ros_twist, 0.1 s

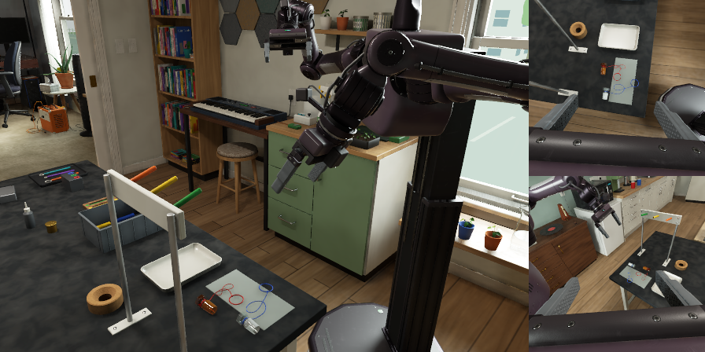R 365 -66 1332, 9 89 -44, 99 -12 -4, 110. L 401 416 1152, 43 -27 -86, -70 -70 -13, 110. Camera 518 1134 1467, -7 -92 -39, -100 7 0

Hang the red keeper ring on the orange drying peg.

right_twist: {linear: {x: 0.000, y: 0.000, z: 0.000}, angular: {x: 0.00, y: 0.00, z: 0.00}}
right_gripper: {position: 0.110}
left_twist: {linear: {x: 0.139, y: -0.060, z: -0.173}, angular: {x: 0.07, y: 0.19, z: 0.54}}
left_gripper: {position: 0.089}
